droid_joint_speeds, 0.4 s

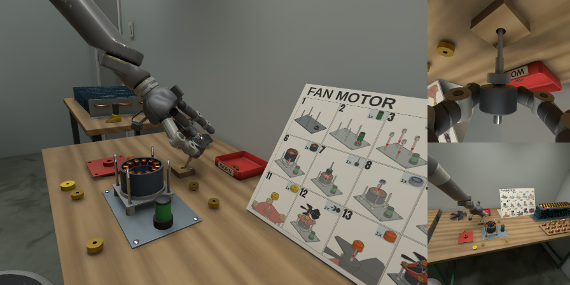R joints 13 29 -19 113 -89 7 18, 614 -384 885, 44 -51 -74, 78 63 2, 35, tips 0 -31 175, 30 100 174, 0 28 177, -30 96 176. Torso joints 658. Camera 223 -852 1111, 66 67 -33, 73 -69 5

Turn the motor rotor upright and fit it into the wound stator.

[0.19, -0.05, 0.22, -0.04, 0.35, 0.11, -0.49, 0.86, 0.000, 0.000, 0.000, 0.000, -0.005, 0.002, 0.000, 0.000, 0.000, 0.000, -0.005, 0.001, 0.000]
